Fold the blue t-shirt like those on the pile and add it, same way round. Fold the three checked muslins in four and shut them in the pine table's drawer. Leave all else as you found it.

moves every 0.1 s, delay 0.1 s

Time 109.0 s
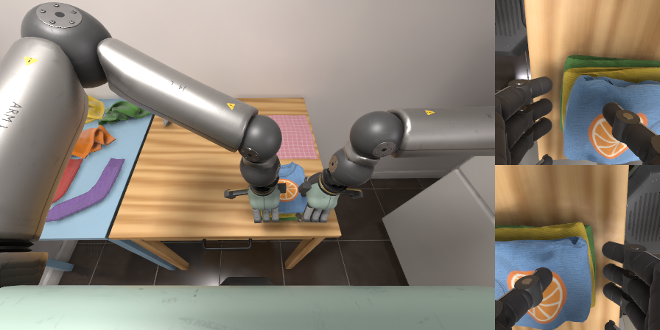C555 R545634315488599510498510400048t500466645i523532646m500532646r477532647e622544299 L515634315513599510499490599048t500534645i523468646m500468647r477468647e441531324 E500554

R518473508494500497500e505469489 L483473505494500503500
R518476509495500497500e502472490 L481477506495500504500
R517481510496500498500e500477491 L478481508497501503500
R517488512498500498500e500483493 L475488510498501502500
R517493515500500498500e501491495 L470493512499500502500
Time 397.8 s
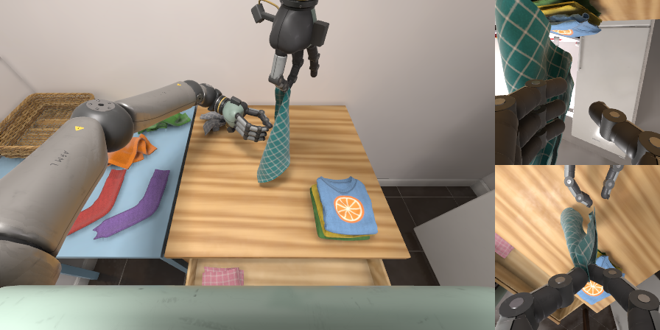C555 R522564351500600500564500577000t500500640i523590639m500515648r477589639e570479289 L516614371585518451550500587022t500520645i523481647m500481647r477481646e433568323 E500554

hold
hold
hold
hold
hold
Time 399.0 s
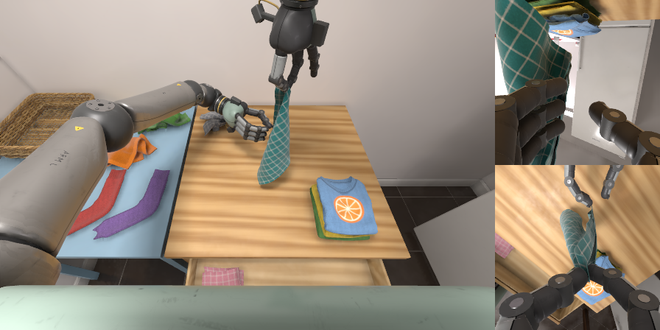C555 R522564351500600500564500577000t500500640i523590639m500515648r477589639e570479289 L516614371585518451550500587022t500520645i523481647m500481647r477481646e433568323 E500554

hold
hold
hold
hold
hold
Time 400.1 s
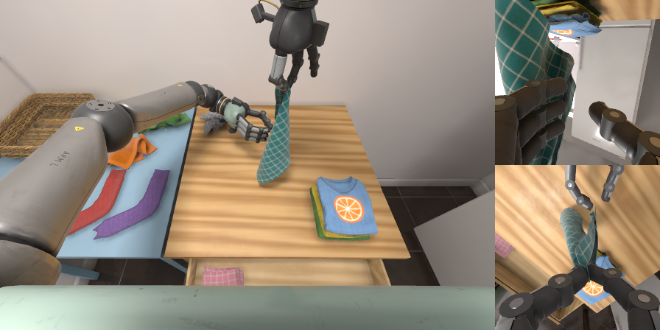C555 R522564351500600500564500577000t500500640i523590639m500515648r477589639e570479289 L517614370585518451550500586022t500520645i523481647m500481647r477481646e432568323 E500554

L508501494
L509501493
L509500493500500499500
L508500494
L505500496
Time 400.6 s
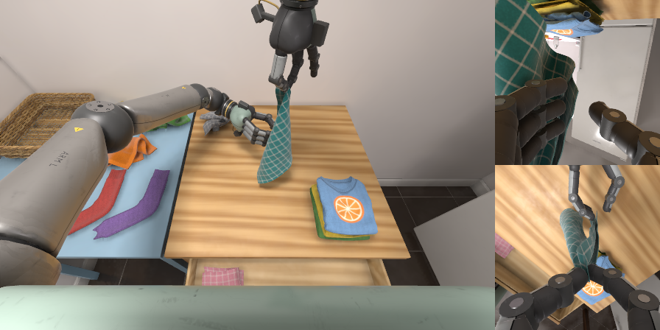C555 R522564351500600500564500577000t500500640i523590639m500515648r477589639e570479289 L522615367585517451550500587022t500520645i523481647m500481647r477481646e432569323 E500554

hold
L500499498
hold
hold
hold
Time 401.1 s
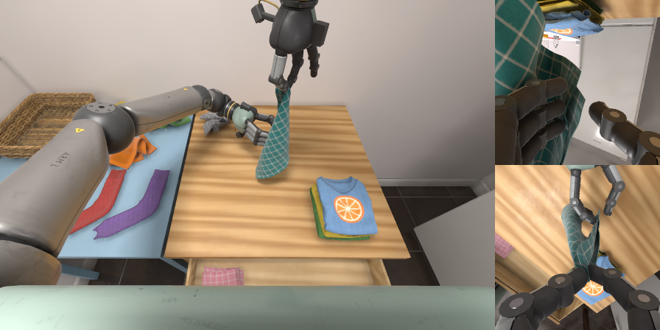C555 R522564351500600500564500577000t500500640i523590639m500515648r477589639e570479289 L523615366585517451550500587022t500520645i523481647m500481647r477481646e433569323 E500554

L499499498
hold
hold
hold
hold
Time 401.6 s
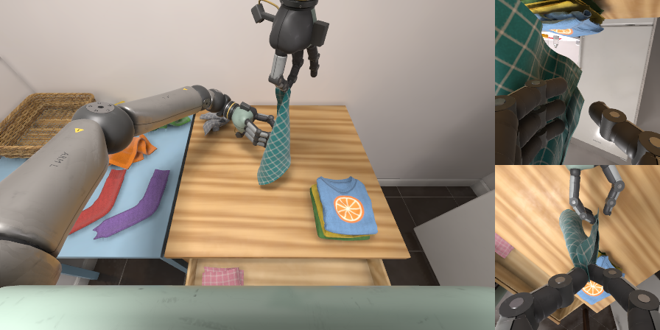C555 R522564351500600500564500577000t500500640i523590639m500515648r477589639e570479289 L523615366585517451550500587022t500520645i523481647m500481647r477481646e432569323 E500554

hold
hold
hold
hold
hold
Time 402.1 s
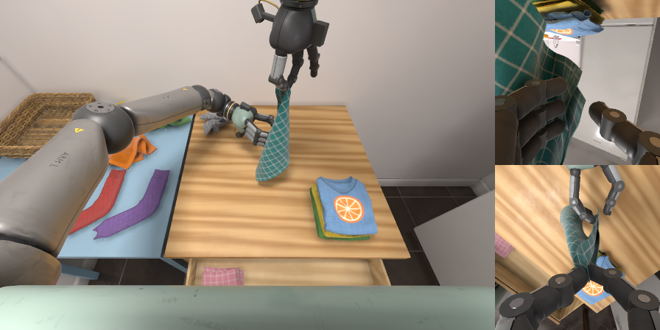C555 R522564351500600500564500577000t500500640i523590639m500515648r477589639e570479289 L523615366585517451550500587022t500520645i523481647m500481647r477481646e432569323 E500554

hold
hold
hold
hold
hold
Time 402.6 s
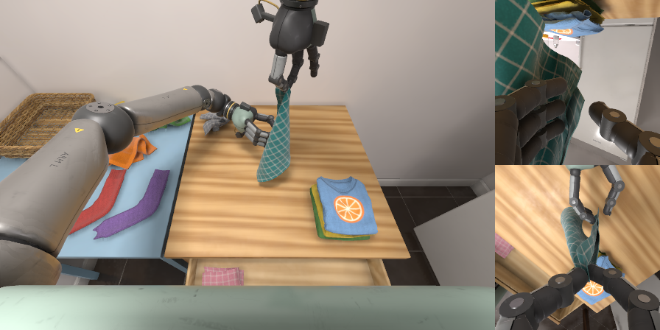C555 R522564351500600500564500577000t500500640i523590639m500515648r477589639e570479289 L523615366585517451550500587022t500520645i523481647m500481647r477481646e432569323 E500554

hold
hold
hold
hold
hold
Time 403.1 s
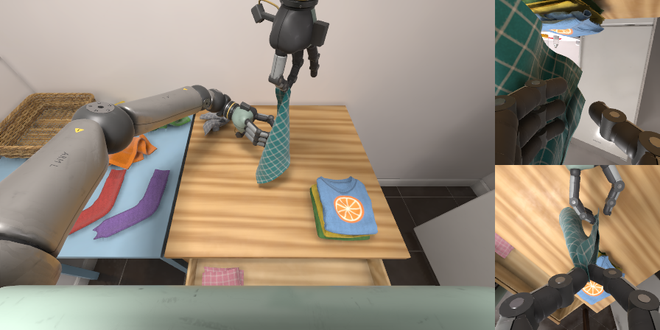C555 R522564351500600500564500577000t500500640i523590639m500515648r477589639e570479289 L523615366585517451550500587022t500520645i523481647m500481647r477481646e432569323 E500554

hold
hold
hold
hold
hold
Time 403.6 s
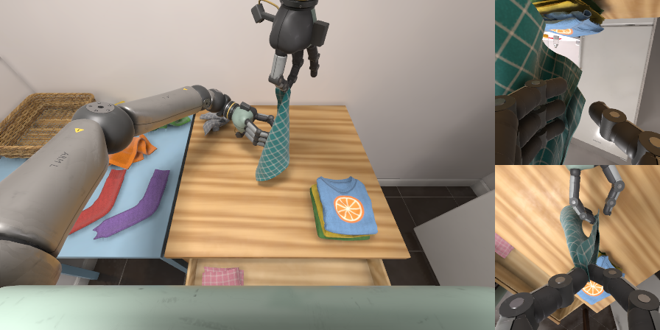C555 R522564351500600500564500577000t500500640i523590639m500515648r477589639e570479289 L523615366585517451550500587022t500520645i523481647m500481647r477481646e432569323 E500554

hold
hold
hold
hold
hold
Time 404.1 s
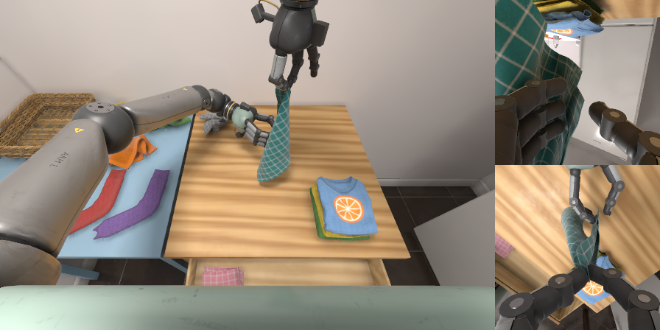C555 R522564351500600500564500577000t500500640i523590639m500515648r477589639e570479289 L523615366585517451550500587022t500520645i523481647m500481647r477481646e432569323 E500554

hold
hold
hold
Lt500497500i500504500m500504500r500503500
Lt500496500i500505500m500505500r500505500
Lt500496500i500505500m500505500
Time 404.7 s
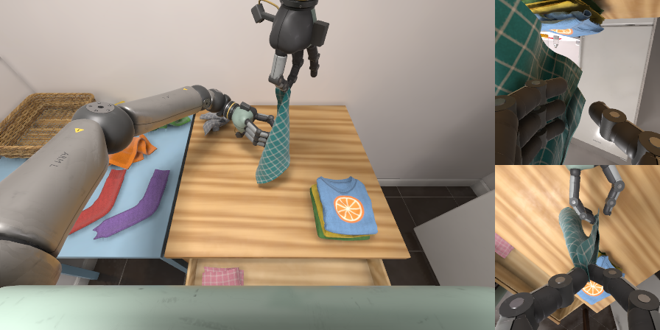C555 R522564351500600500564500577000t500500640i523590639m500515648r477589639e570479289 L523615366585517451550500587021t500520645i523482647m500481647r477482646e432569323 E500554

Lt500496500i500505500m500505500r500505500
Lt500496500i500505500m500505500r500505500
Lt500496500i500505500m500505500r500505500
Lt500496500i500505500m500505500r500505500
Lt500496500i500505500m500505500r500505500
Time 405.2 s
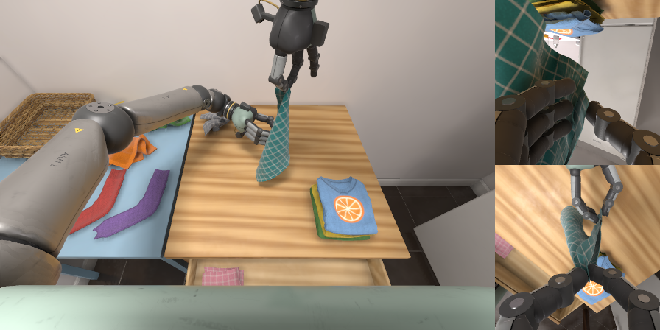C555 R522564351500600500564500577000t500500640i523590639m500515648r477589639e570479289 L523615366585517451550500587009t500515645i523489647m500488647r477488647e432569323 E500554

Lt500496500i500505500m500505500r500505500
Lt500496500i500505500m500506500r500505500
Lt500496500i500506500m500506500r500505500
Lt500495500i500505500m500507499r500505500
Lt500494500r500504500
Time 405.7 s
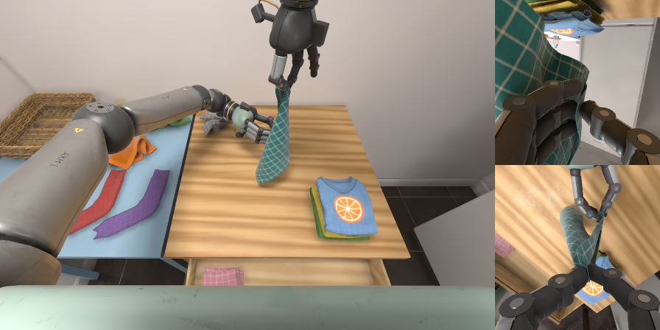C555 R522564351500600500564500577000t500500640i523590639m500515648r477589639e570479289 L523615366585517451550500587000t500511645i523496647m500493648r477495647e432569323 E500554

Lt500495498i500502499r500502499
Lt500491496i500504498m500509496r500504498
Lt500488494i500505497m500511495r500506497
Li500504498r500505498
hold
